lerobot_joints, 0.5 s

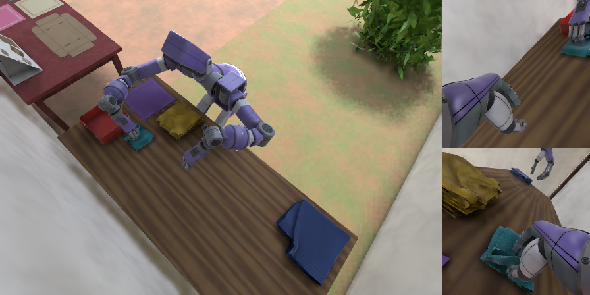R joints 108 35 -56 80 101 -83 -50, 578 -93 37, 0 6 -100, 0 100 6, 27, tips 15 26 124, 21 68 125, 4 68 125, -13 67 121. L joints 132 79 -69 111 92 -78 14, 508 318 162, 0 0 -100, -94 34 0, 31, tips 15 -24 124, 21 -70 126, 4 -70 125, -12 -70 121. Torso joints 248. Base. Camera 774 669 1196, -37 -26 -89, -67 74 6
{"right_j1.pos": 107.8, "right_j2.pos": 35.3, "right_j3.pos": -55.8, "right_j4.pos": 80.3, "right_j5.pos": 101.3, "right_j6.pos": -82.8, "right_j7.pos": -49.5, "right_grip.pos": 29, "right_thumb_x.pos": 15.1, "right_thumb_y.pos": 25.6, "right_thumb_z.pos": 124.2, "right_index_x.pos": 20.7, "right_index_y.pos": 68.3, "right_index_z.pos": 125.1, "right_middle_x.pos": 4.1, "right_middle_y.pos": 67.7, "right_middle_z.pos": 125.3, "right_ring_x.pos": -12.6, "right_ring_y.pos": 67.4, "right_ring_z.pos": 121.4, "left_j1.pos": 132.2, "left_j2.pos": 78.7, "left_j3.pos": -68.6, "left_j4.pos": 111.1, "left_j5.pos": 91.8, "left_j6.pos": -78.0, "left_j7.pos": 14.2, "left_grip.pos": 33, "left_thumb_x.pos": 15.1, "left_thumb_y.pos": -23.6, "left_thumb_z.pos": 124.4, "left_index_x.pos": 21.0, "left_index_y.pos": -69.8, "left_index_z.pos": 125.7, "left_middle_x.pos": 4.1, "left_middle_y.pos": -69.9, "left_middle_z.pos": 125.3, "left_ring_x.pos": -12.1, "left_ring_y.pos": -70.1, "left_ring_z.pos": 121.3, "t1.pos": 247.9, "forward.pos": 0.0, "left.pos": 0.0, "turn_left.pos": 0.0}

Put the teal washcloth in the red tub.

{"right_j1.pos": 109.3, "right_j2.pos": 34.9, "right_j3.pos": -57.0, "right_j4.pos": 80.4, "right_j5.pos": 99.5, "right_j6.pos": -84.3, "right_j7.pos": -48.3, "right_grip.pos": 15, "right_thumb_x.pos": 15.6, "right_thumb_y.pos": 35.6, "right_thumb_z.pos": 122.8, "right_index_x.pos": 21.1, "right_index_y.pos": 64.7, "right_index_z.pos": 124.0, "right_middle_x.pos": 4.1, "right_middle_y.pos": 65.5, "right_middle_z.pos": 124.3, "right_ring_x.pos": -12.6, "right_ring_y.pos": 63.5, "right_ring_z.pos": 121.4, "left_j1.pos": 132.2, "left_j2.pos": 78.7, "left_j3.pos": -68.7, "left_j4.pos": 111.1, "left_j5.pos": 91.8, "left_j6.pos": -78.0, "left_j7.pos": 14.2, "left_grip.pos": 32, "left_thumb_x.pos": 15.1, "left_thumb_y.pos": -23.7, "left_thumb_z.pos": 124.4, "left_index_x.pos": 20.9, "left_index_y.pos": -69.7, "left_index_z.pos": 125.7, "left_middle_x.pos": 4.0, "left_middle_y.pos": -69.7, "left_middle_z.pos": 125.9, "left_ring_x.pos": -12.4, "left_ring_y.pos": -69.6, "left_ring_z.pos": 122.0, "t1.pos": 247.9, "forward.pos": 0.0, "left.pos": 0.0, "turn_left.pos": 0.0}
